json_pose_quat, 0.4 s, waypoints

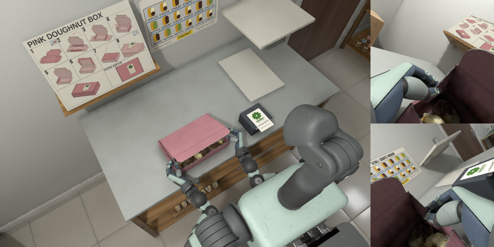R 466 -89 899, 87 48 -1, 48 -87 1, 0, tips 11 32 104, 17 43 106, 2 45 106, -10 40 101. L 452 191 894, 91 -41 -2, -41 -91 0, 0, tips 12 -35 104, 18 -46 105, 4 -47 106, -10 -42 102. Base. Camera 7 291 1987, 47 -19 -86, -48 -88 -7
{"right": {"position": [0.466, -0.089, 0.899], "rotation": [0.173, -0.689, -0.180, -0.680], "gripper": 0.000, "thumb": [0.011, 0.032, 0.104], "index": [0.017, 0.043, 0.106], "middle": [0.002, 0.045, 0.106], "ring": [-0.010, 0.040, 0.101]}, "left": {"position": [0.452, 0.191, 0.894], "rotation": [0.146, 0.697, -0.152, 0.685], "gripper": 0.000, "thumb": [0.012, -0.035, 0.104], "index": [0.018, -0.046, 0.105], "middle": [0.004, -0.047, 0.106], "ring": [-0.010, -0.042, 0.102]}, "base": [0.000, 0.000, 0.000]}

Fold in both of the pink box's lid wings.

{"right": {"position": [0.466, -0.088, 0.898], "rotation": [0.177, -0.690, -0.183, -0.678], "gripper": 0.003, "thumb": [0.011, 0.030, 0.104], "index": [0.017, 0.045, 0.106], "middle": [0.002, 0.046, 0.106], "ring": [-0.010, 0.041, 0.101]}, "left": {"rotation": [0.148, 0.698, -0.153, 0.684], "thumb": [0.018, -0.048, 0.099], "index": [0.017, -0.038, 0.102], "middle": [0.004, -0.038, 0.102], "ring": [-0.010, -0.041, 0.101]}}
